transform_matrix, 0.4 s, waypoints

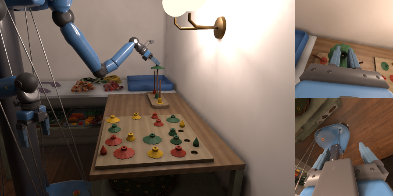R 202 -227 891, 0 0 -100, -8 -100 0, 94. L 530 632 1094, 72 26 -64, 34 -94 0, 24. Base. Camera 794 -829 1276, -22 93 -29, 97 23 1
right matrix: 0.996 -0.084 -0.003 0.202 -0.084 -0.996 -0.003 -0.227 -0.003 0.003 -1.000 0.891; gripper: 0.094
left matrix: 0.606 0.337 0.721 0.530 0.218 -0.942 0.256 0.632 0.765 0.002 -0.644 1.094; gripper: 0.024
base: 0.000 0.000 0.000

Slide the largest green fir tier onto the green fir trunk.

left matrix: 0.606 0.336 0.721 0.531 0.218 -0.942 0.256 0.633 0.765 0.003 -0.644 0.972; gripper: 0.000
